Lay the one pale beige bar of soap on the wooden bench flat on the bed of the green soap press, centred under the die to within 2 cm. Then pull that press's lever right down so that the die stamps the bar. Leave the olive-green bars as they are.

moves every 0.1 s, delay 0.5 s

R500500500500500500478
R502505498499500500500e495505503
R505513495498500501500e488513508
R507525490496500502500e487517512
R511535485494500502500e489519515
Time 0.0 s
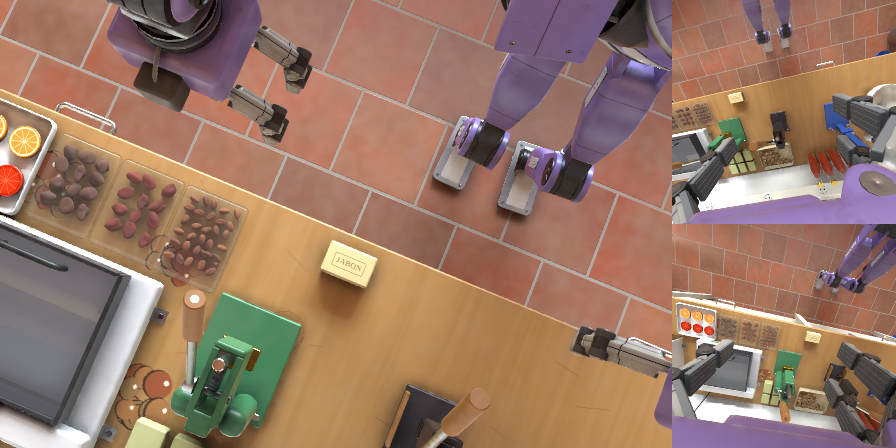C584 R471661300500600500593501462128e505628372 L568650233500600500593500463128e646619247

R514541483492500503500e486524516
R515543482492500503500e489520515
R515543481492500503500
R515544481492500503500
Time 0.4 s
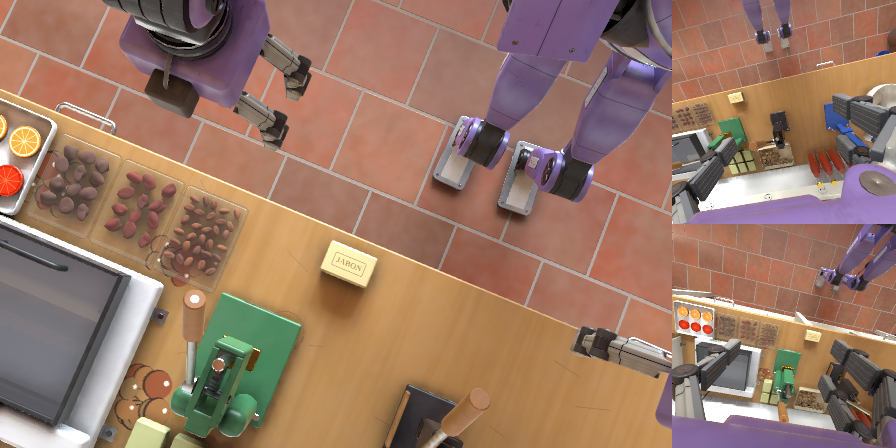C584 R473667298498600497593501462106e502632375 L569650233500600500593500463128e646619247

R515544482492500503500
R514544482491500503500
R514544482491499503500
R514544482492499503500
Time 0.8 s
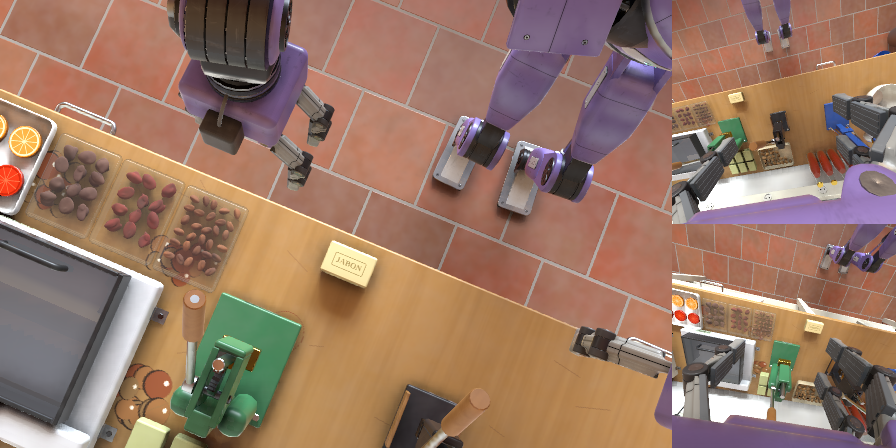C584 R479686290493599485592501462106e498640380 L568650233500600500593500463128e646619247

R513544482492500503500
R513544482492500503500
R514544482491500503500
R514544482491500503500
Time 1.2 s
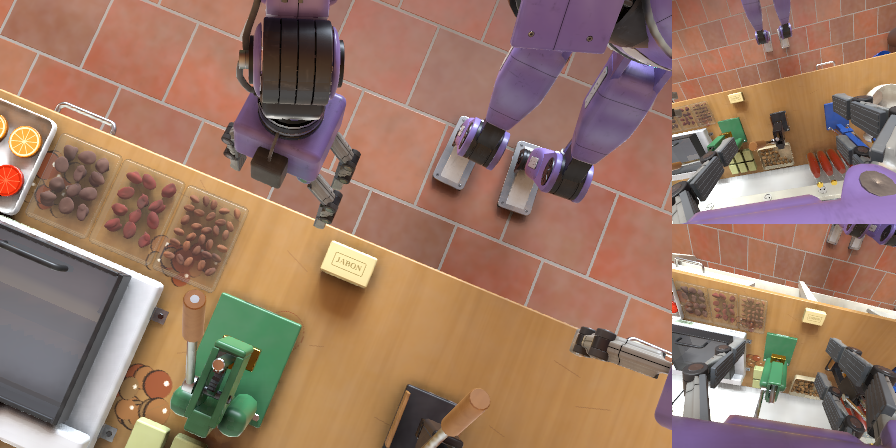C584 R486706281488596473593501462106e497641382 L569650233500600500593500463128e646619247

R514545483492500503500
R514545483492500503500
R512540484493500503500
R510532486494500503500
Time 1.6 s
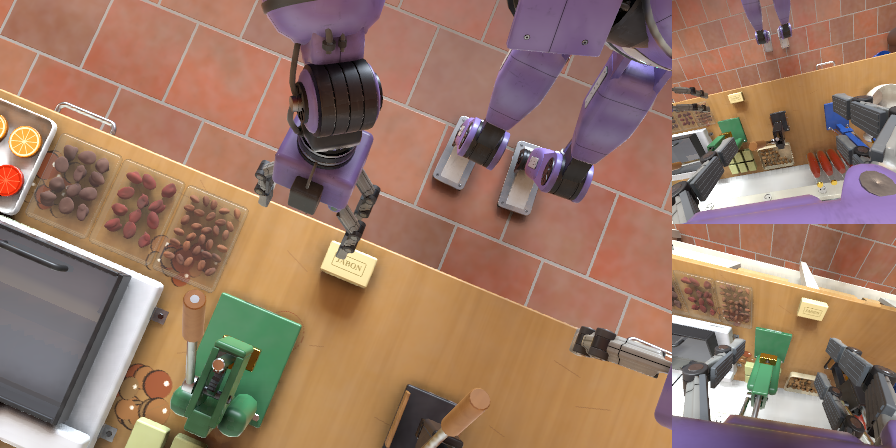C584 R493726273484591462593501462106e493643376 L569650233500600500593500463128e646619247

R508527489495500502500
R507526490495500502500e484542489
R507525490495500502500e485553493
R505524492496501502500
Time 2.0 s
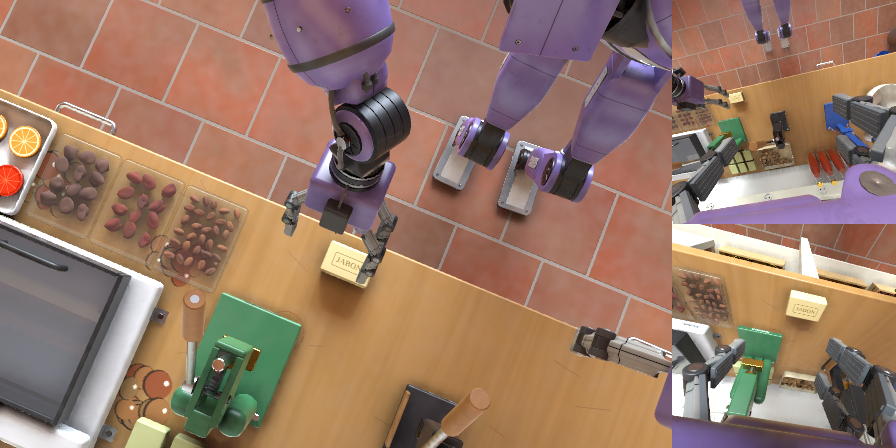C584 R499744266480585451593500463106e481657366 L568650233500600500593500463128e646619247

R503515494497501502500
R502507497
R502503499
hold
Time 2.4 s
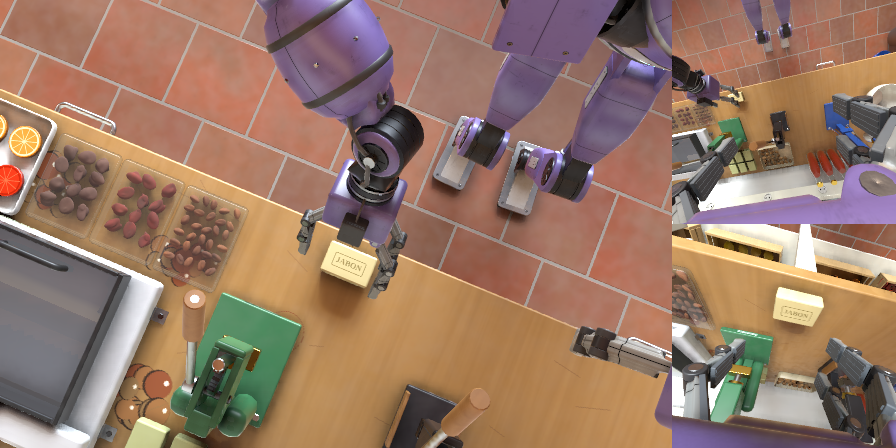C584 R503756261479581445593500463106e474676361 L569650233500600500593500463128e646619247

hold
hold
hold
R501509504
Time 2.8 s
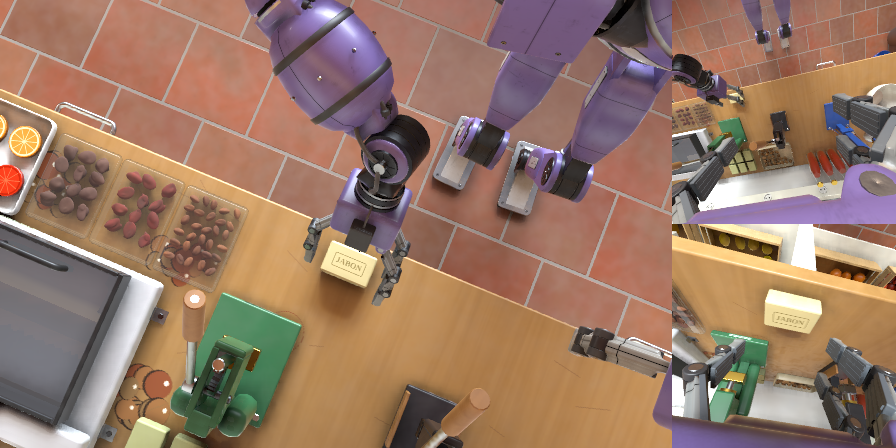C584 R504760259477579443593500462106e472687360 L569650233500600500593500463128e646619247

R502518508e500517506
R503523509e500525509
R504523509e500523508
R503517507e501517506
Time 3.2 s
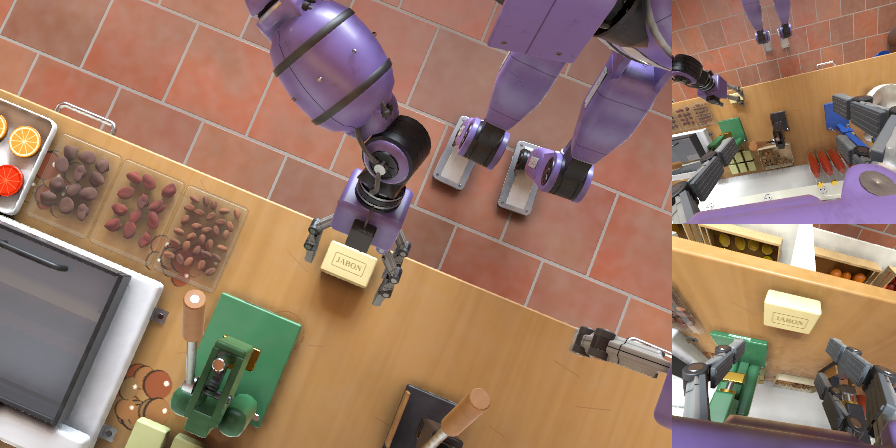C584 R504760259477579443593500462106e472687360 L568650233500600500593500463128e646619247

R502511505
R501504501
R501503501
hold
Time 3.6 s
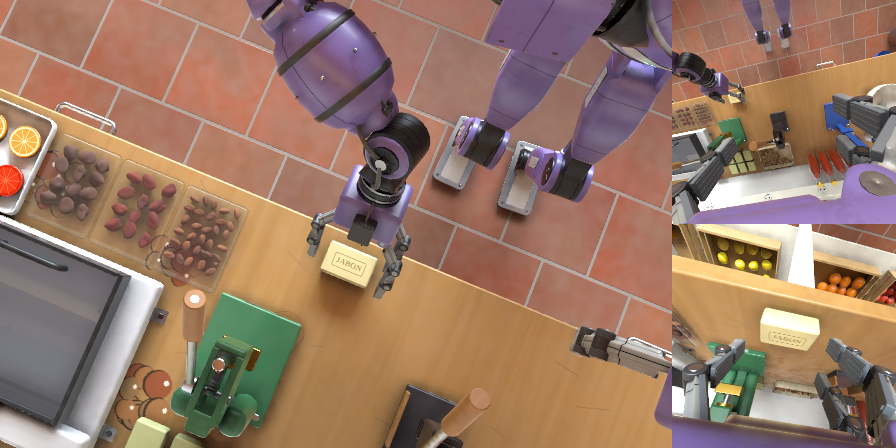C584 R505769263477579443593500462106e472696363 L568650233500600500593500463128e646619247

hold
R500500500500499500467
hold
hold
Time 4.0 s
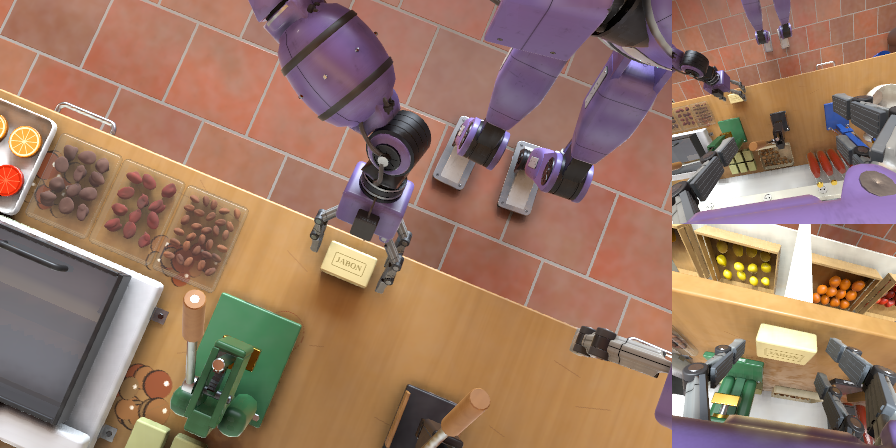C584 R506772264477579443593500462106e472699364 L568650233500600500593500463128e646619247

hold
hold
hold
hold
hold
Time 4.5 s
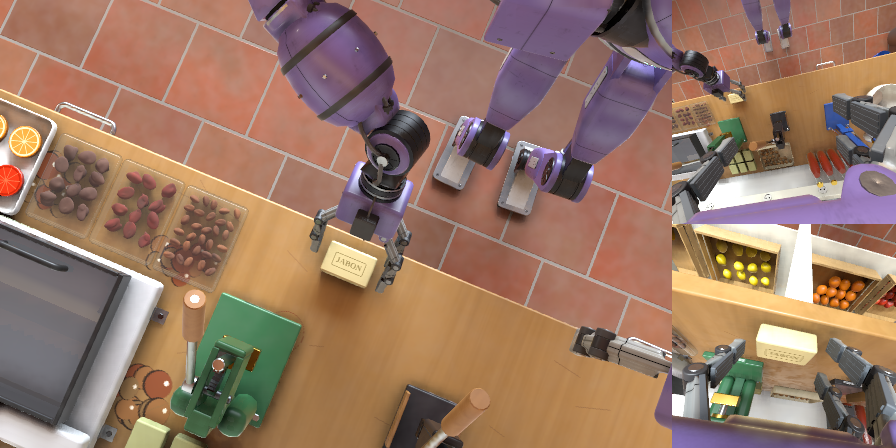C584 R506772264477579443593500463106e472698364 L569650233500600500593500463128e646619247

R499499500
R496491497500500500490
R490483492
R476479487
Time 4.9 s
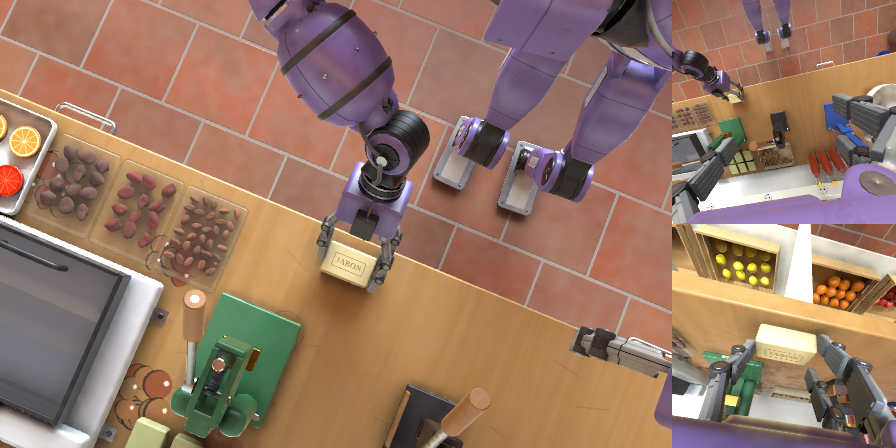C584 R506772264477579443593500463079e472698364 L569650233500600500593500463128e646619247

R463479485
R455486485499501500500
R454495487
R459500490
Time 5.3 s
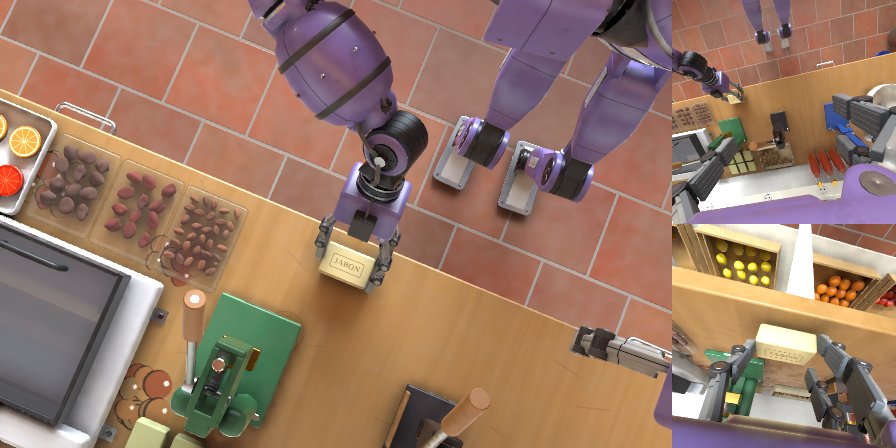C584 R504768262477579443593500463079e472694364 L568650233500600500593500463128e646619247

R467501493
R478500495
R487500497
R493500499
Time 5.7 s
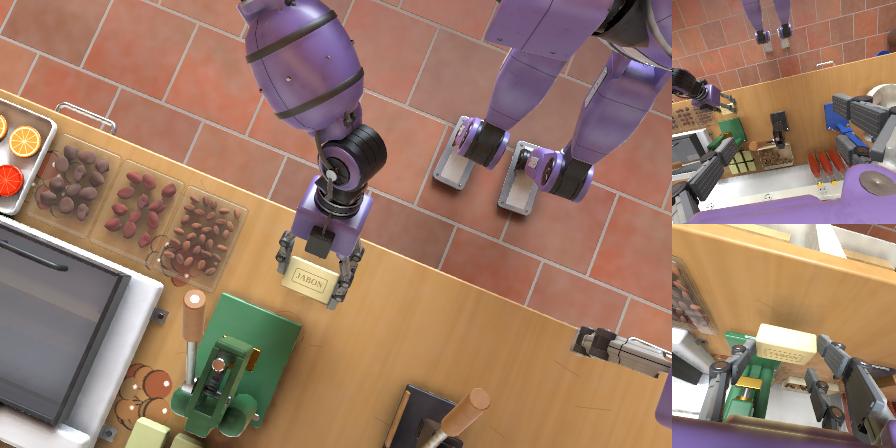C584 R486763256477579443593500463079e474680363 L569650233500600500593500463128e646619247

hold
hold
hold
R497501492
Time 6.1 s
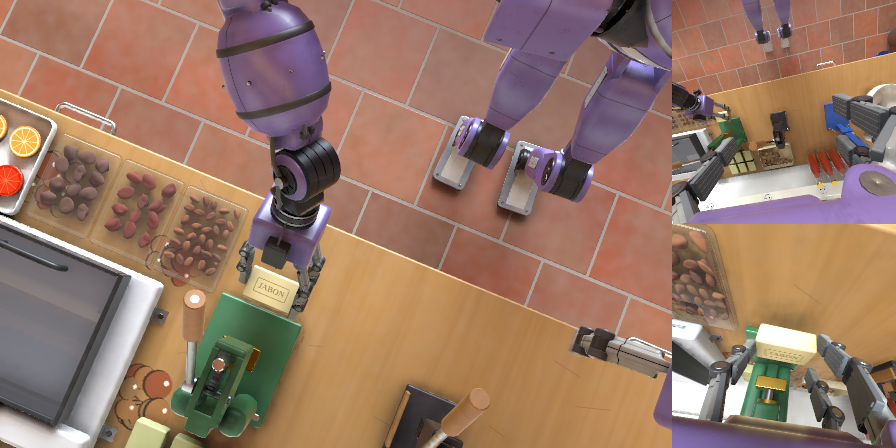C584 R475763253477579443593500462079e474679363 L568650233500600500593500463128e646619247

R493502483
R488503474
R486504467
R488504467
R489503471
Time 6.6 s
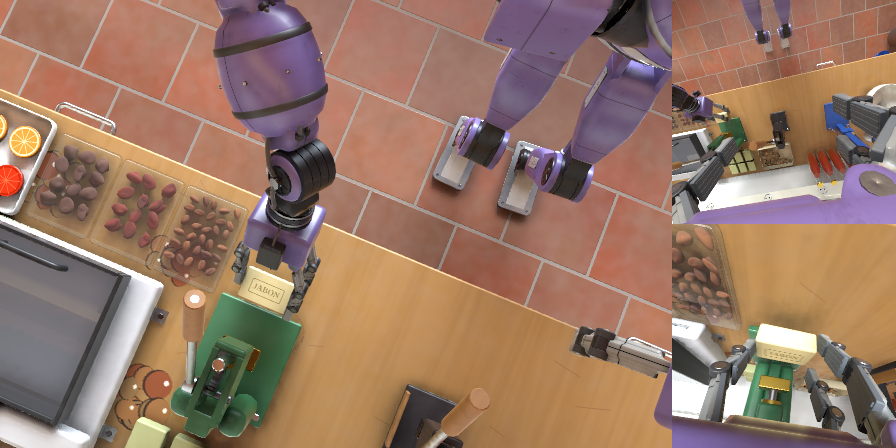C584 R474763253477579443593500462079e473681363 L569650233500600500593500463128e646619247

R491503477
R493505483
R495506490
R498506495
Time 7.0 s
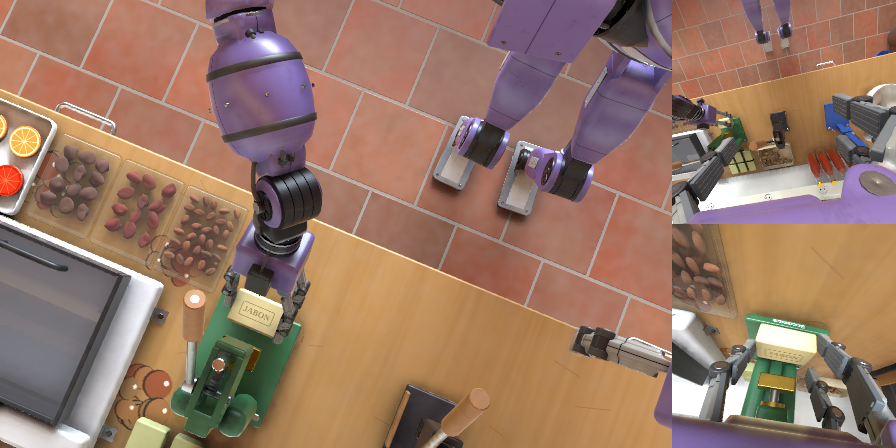C584 R469765241477579443593500462079e471699356 L568650233500600500593500463128e646619247

hold
R500500500
hold
hold
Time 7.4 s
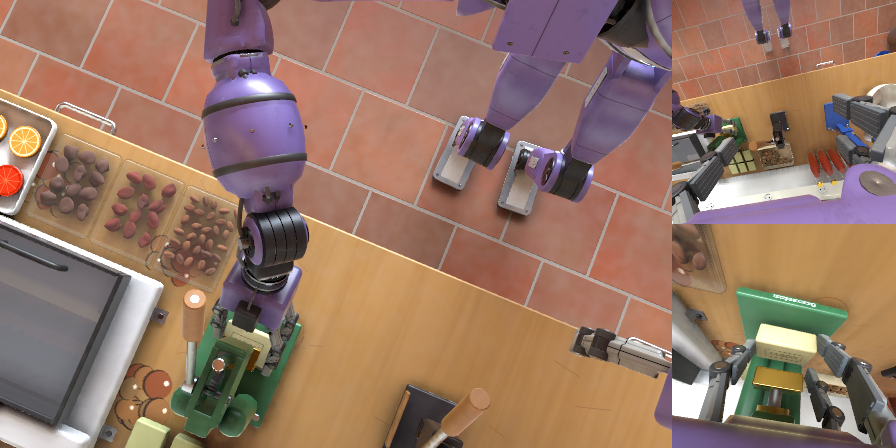C584 R466767231477579443593500462079e471707349 L568650233500600500593500463128e646619247

R500501500500500500515
hold
hold
hold
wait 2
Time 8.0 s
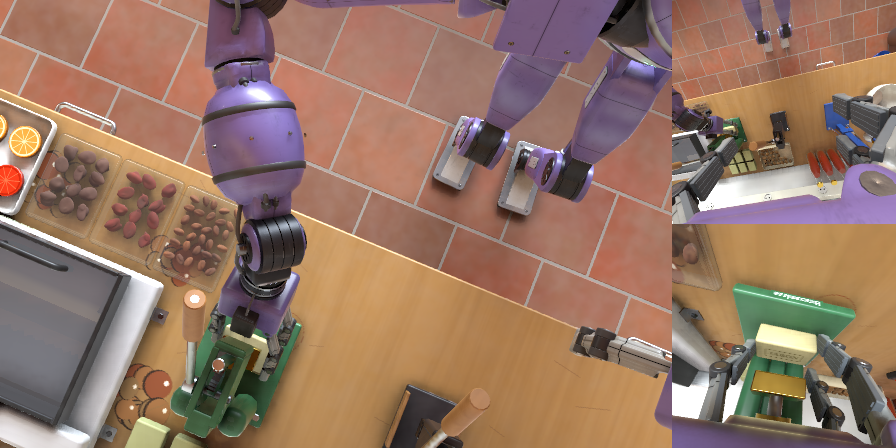C584 R465768230477579443593500462079e471708349 L569650233500600500593500463128e646619247

R502497505
R505494513500500499500
R509487524500501498500e499472518
R514480535501502497500e500452527
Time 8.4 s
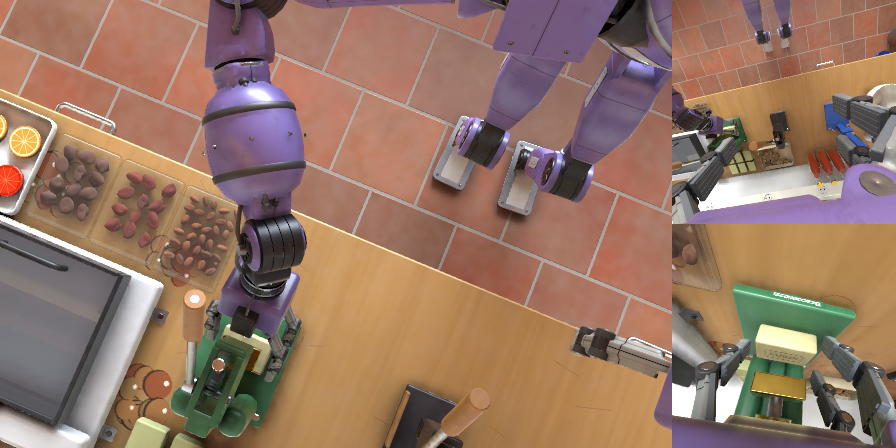C584 R465768230477579443593500462094e471708349 L568650233500600500593500463128e646619247

R516473538502503495500
R515468536503503493500
R512460530503504492500e521409510
R510456524504506489500e529411503
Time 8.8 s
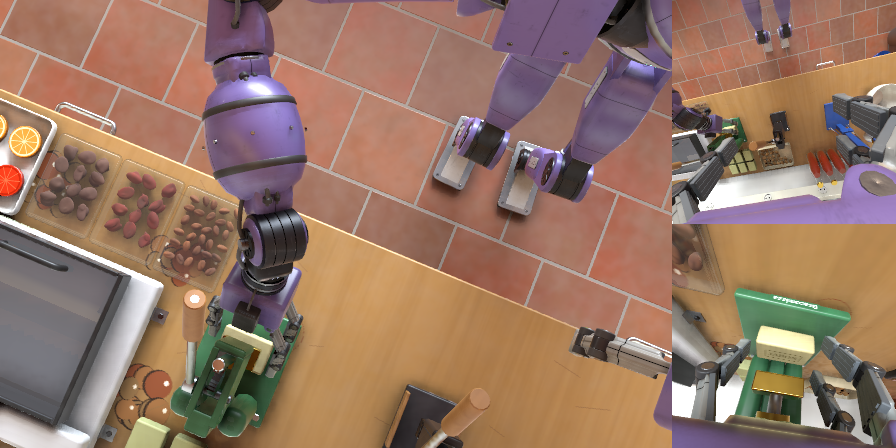C584 R467767234477579443592499462094e471702354 L568650233500600500593500463128e646619247

R505450516505508487500
R501448509505508485500
R499446503505508484500
R499446501505508484500
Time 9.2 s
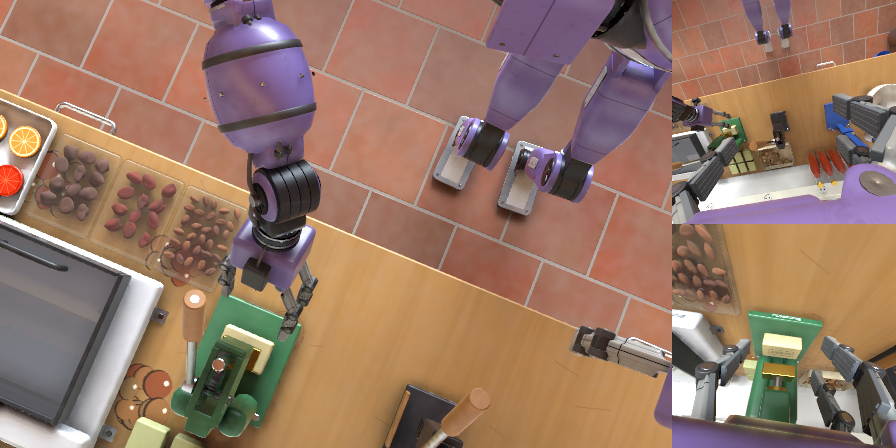C584 R473754250481582446590493458094e476668362 L568650233500600500593500463128e646619247

R499445500505508484500
R500445500506509484500
R500446500506509484500e492510491
R498448500505509484500e497501486
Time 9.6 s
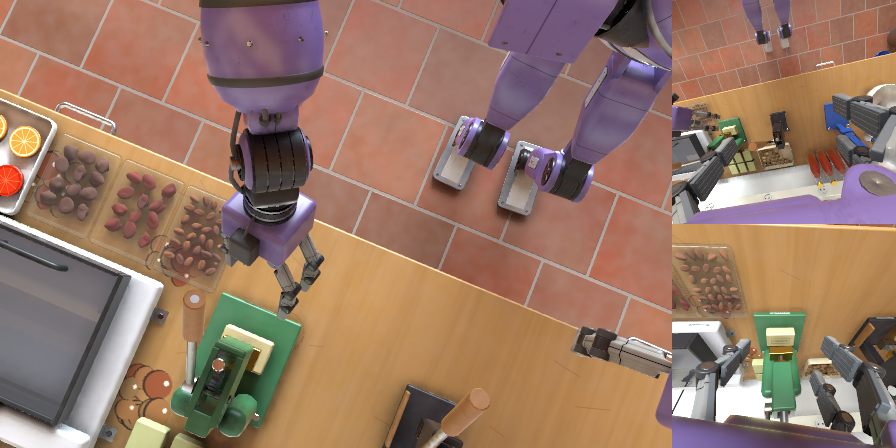C584 R475732257491588453582480447094e486648364 L569650233500600500593500463128e646619247

R496452499505509484500e505486481
R494458497505508484500e512475476
R492466492505508485500e512478470
R489477488505509485500e506489465
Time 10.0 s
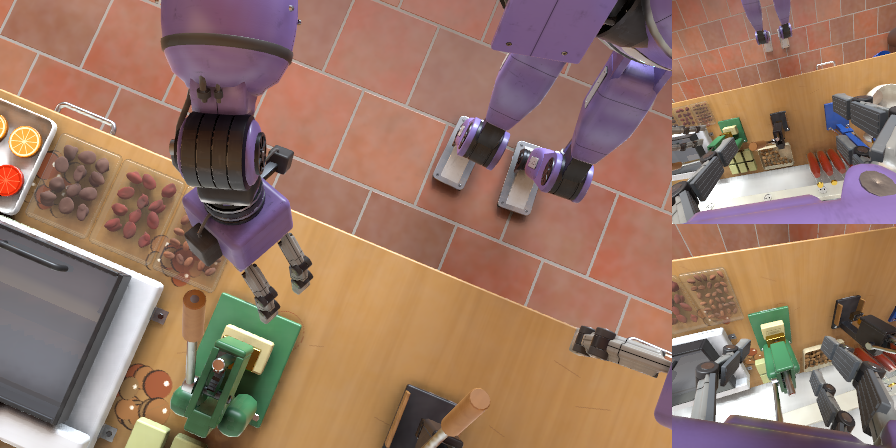C584 R475709257507592461568467434094e484650364 L569650233500600500593500463128e646619247

R485487485505509485500e502498462
R482497483504509485500e500503458
R482505482504508487500e500509457
R483508482503506489500e498517461
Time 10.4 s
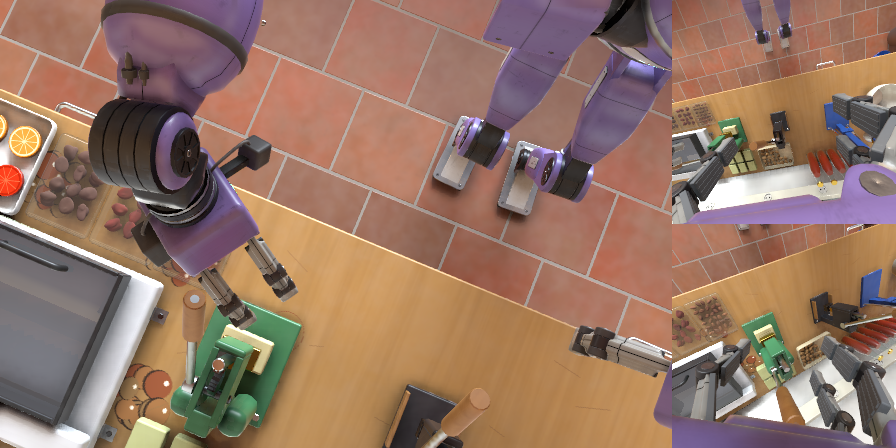C584 R473689256524591466550459424094e488642353 L568650233500600500593500463128e646619247

R486509485502505492500e496520469
R490509491501504495500e495517481
R494505496500502497500e497511490
R497501499500501499500e499505496
